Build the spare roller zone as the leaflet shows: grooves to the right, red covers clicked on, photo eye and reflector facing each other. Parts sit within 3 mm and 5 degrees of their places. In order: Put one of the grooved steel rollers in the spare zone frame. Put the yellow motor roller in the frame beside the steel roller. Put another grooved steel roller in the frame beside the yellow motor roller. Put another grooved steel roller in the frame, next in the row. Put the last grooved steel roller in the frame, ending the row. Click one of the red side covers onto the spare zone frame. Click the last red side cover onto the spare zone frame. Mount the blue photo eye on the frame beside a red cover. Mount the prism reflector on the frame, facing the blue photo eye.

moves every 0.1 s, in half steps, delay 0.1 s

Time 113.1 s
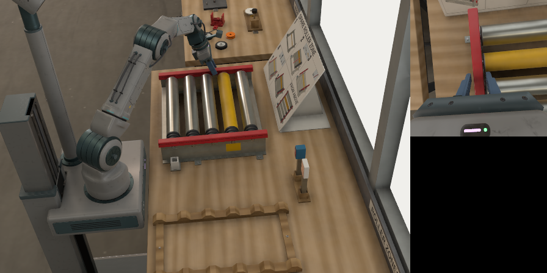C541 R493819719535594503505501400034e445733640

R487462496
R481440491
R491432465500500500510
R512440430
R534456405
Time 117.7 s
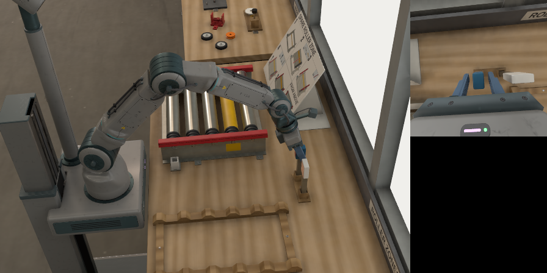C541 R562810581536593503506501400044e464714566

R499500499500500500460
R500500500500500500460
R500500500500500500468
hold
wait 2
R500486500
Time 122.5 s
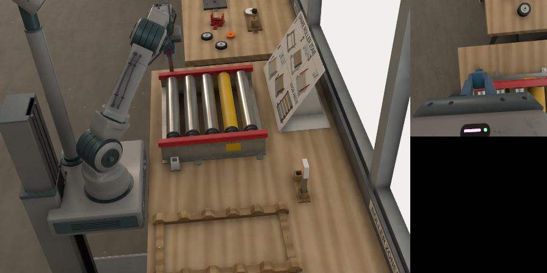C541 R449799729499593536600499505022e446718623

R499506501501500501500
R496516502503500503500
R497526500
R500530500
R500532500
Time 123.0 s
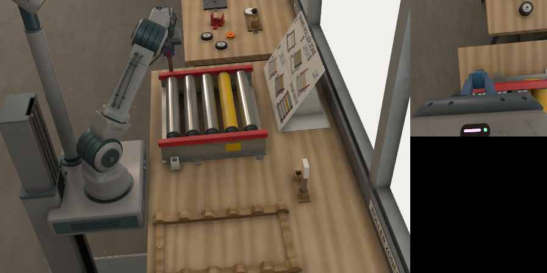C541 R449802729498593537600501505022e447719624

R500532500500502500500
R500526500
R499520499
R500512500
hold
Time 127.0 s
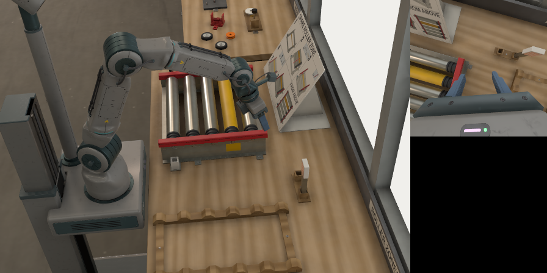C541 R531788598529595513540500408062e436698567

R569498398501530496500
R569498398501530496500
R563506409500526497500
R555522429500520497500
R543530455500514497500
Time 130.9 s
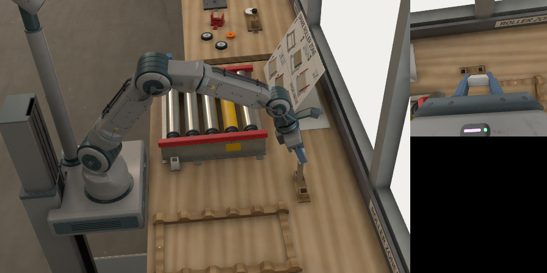C541 R557793563535594500500501400040e456709559

R389490540502548507500e421452550
R383502541503550508500e421460547
R382502542503550508500
R381502541502552507500
R381502544502552507500
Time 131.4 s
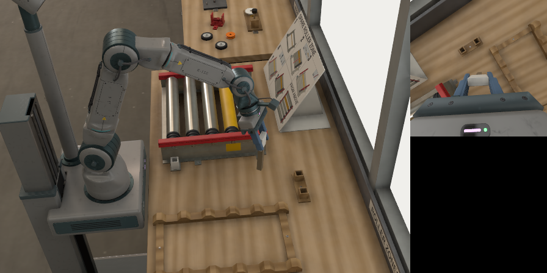C541 R527790575527596488456502410040e434697571

R382502545500550506500
R382502542497550503500
R382502542496550502500
R382500542496550499500
R382500542494552498500
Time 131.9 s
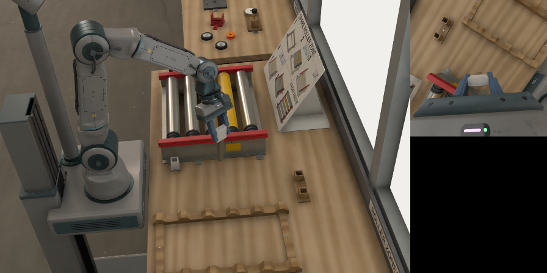C541 R495791587517596477420500440040e413692576

R382500542494552498500
R382502545494550500500
R386504543494548500500
R401516535496542499500
R424530528496534499500
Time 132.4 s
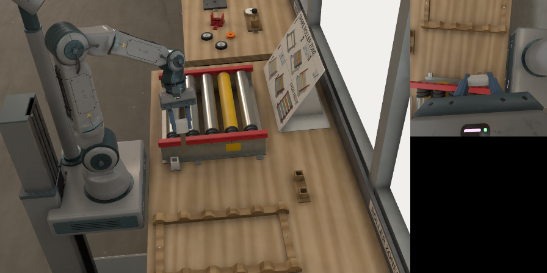C541 R464791599506594466401500483040e398691576

R457532518497520500500
R485528508
R496518502
R500508500
hold
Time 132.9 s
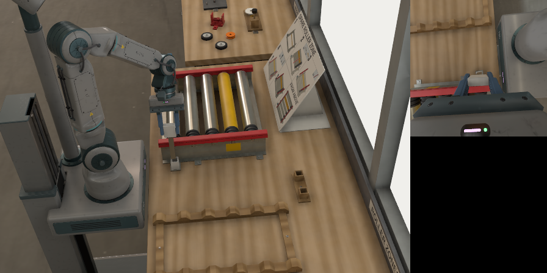C541 R455798602502593464400500495040e399691577

hold
hold
R500508503501498499500
R500516506501494499500
R500524506
R500530503
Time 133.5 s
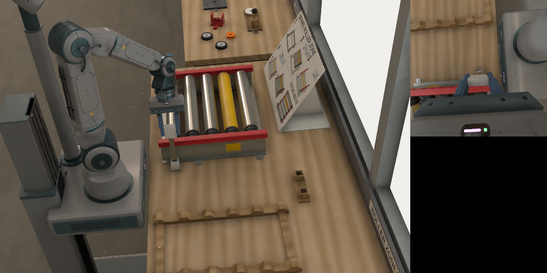C541 R456800602503594465400501494040e400691578

R500534500
R500532500
R500528500
R500522500
hold
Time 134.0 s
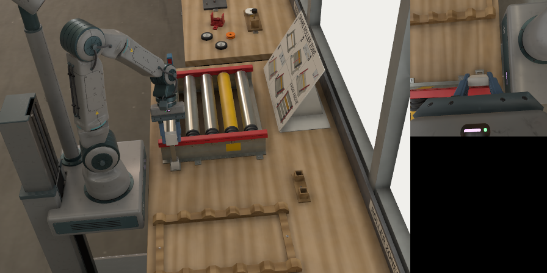C541 R456809603504594465400501492040e408692580

R500502500
hold
hold
R500502500501500501518
hold
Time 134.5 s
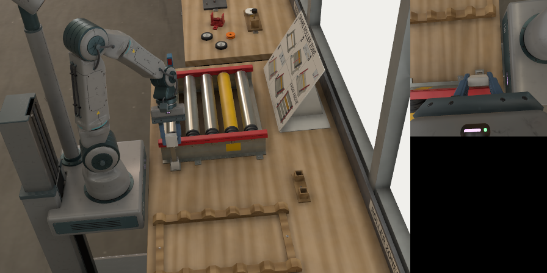C541 R456810603504594465400501492040e410692580

hold
hold
R499494501
R500484506
R499464513
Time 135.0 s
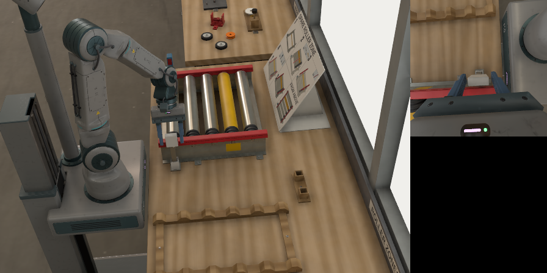C541 R456809603503594465400501492058e409692580

R497442521
R497422527
R497404527
R498400520
R499410510
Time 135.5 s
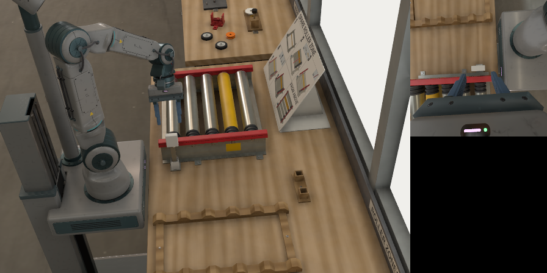C541 R455789609504594466400501492058e398691577

R502430504
R501454501
R500476500
hold
hold
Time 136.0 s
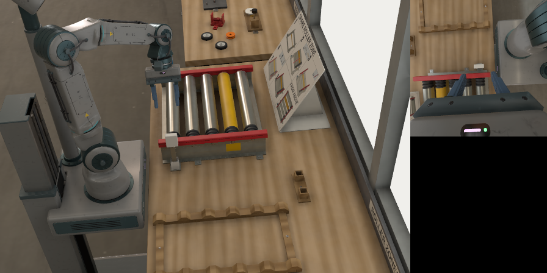C541 R455776610503594466400501492058e391692575

hold
R500500500
hold
hold
hold
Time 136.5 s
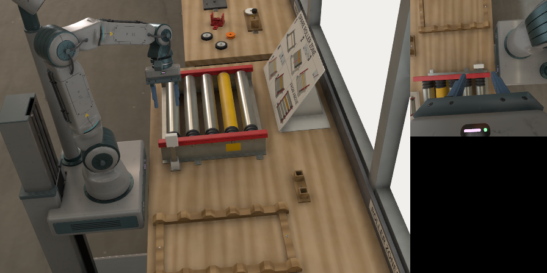C541 R455775610503594465400501492058e391692575

hold
hold
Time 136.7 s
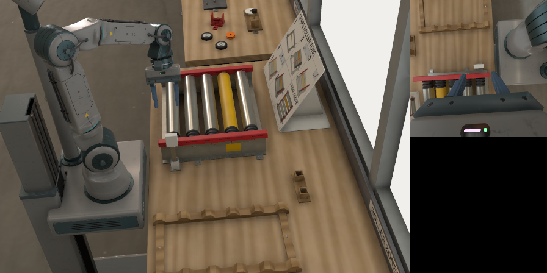C541 R455775610503594465400501492058e391692575

hold
hold
hold
hold
hold
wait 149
done
